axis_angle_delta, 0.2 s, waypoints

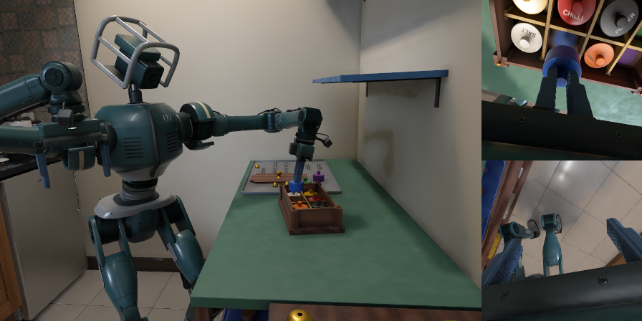R 372 -273 270, 0 0 -100, 0 -100 0, 110. L 380 401 130, -13 -17 -98, 81 -59 -1, 14. Base. Camera 1141 -403 443, -78 58 -22, 60 79 -5

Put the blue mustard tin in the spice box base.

right position: 0.0 0.0 0.0
left position: 0.0 0.0 -1.7; rotation: 0.90 0.43 -0.09 0.3; gripper: 1.0
